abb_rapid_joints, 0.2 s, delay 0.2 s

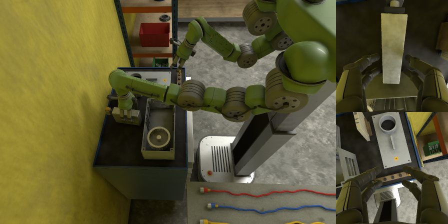R joints -5 -55 93 92 121 136 -128, 431 -194 182, 40 -9 -91, -21 -98 1, 47, tips 18 -31 146, 18 32 146, -18 31 146, -18 -32 146. L joints -13 44 34 20 138 122 -126, 660 69 82, 0 1 -100, -12 -99 -1, 55, tips 18 36 146, 18 -35 147, -18 -36 146, -18 35 147. Torso joints 822. Base. Camera 412 613 926, 5 -55 -83, -100 -5 -3
T_ROB_R: MoveAbsJ [-4.9,-54.7,92.5,92.5,121.4,136.5,-128.2], vmax, fine, tool0;
T_ROB_R: g_MoveTo 47.0;
T_ROB_R: Set_thumb [18.2,-31.3,146.0];
T_ROB_R: Set_index [18.4,31.7,146.5];
T_ROB_R: Set_middle [-18.4,31.3,146.3];
T_ROB_R: Set_ring [-18.4,-31.6,146.0];
T_ROB_L: MoveAbsJ [-13.2,43.6,34.4,20.2,137.5,121.8,-125.7], vmax, fine, tool0;
T_ROB_L: g_MoveTo 54.6;
T_ROB_L: Set_thumb [18.4,35.5,146.4];
T_ROB_L: Set_index [18.4,-35.1,146.6];
T_ROB_L: Set_middle [-18.4,-35.6,146.3];
T_ROB_L: Set_ring [-18.4,35.5,146.6];
Set_torso [822.2];
Set_base [0.0,0.0,0.0];

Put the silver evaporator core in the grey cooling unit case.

T_ROB_R: g_MoveTo 47.1;
T_ROB_R: Set_thumb [18.3,-31.2,145.9];
T_ROB_R: Set_index [18.4,31.9,146.4];
T_ROB_R: Set_middle [-18.4,31.4,146.2];
T_ROB_R: Set_ring [-18.4,-31.0,146.0];
T_ROB_L: MoveAbsJ [-13.2,43.3,34.6,20.4,137.5,121.8,-125.6], vmax, fine, tool0;
T_ROB_L: g_MoveTo 35.1;
T_ROB_L: Set_thumb [18.4,27.5,146.4];
T_ROB_L: Set_index [18.4,-25.1,146.1];
T_ROB_L: Set_middle [-18.4,-25.7,145.8];
T_ROB_L: Set_ring [-18.4,25.5,146.1];
Set_base [0.2,0.1,0.0];
